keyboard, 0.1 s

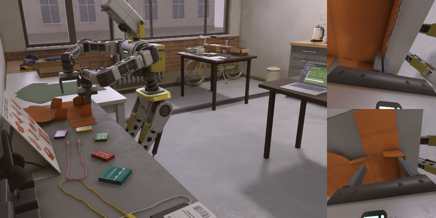R -610 450 1786, 0 100 0, 89 0 46, 90. L -469 519 1668, 0 100 1, 89 0 45, 3. Base. Camera 563, -1 31 95, 100 2 0

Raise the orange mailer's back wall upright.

R> a8 f1 s4 L> x3
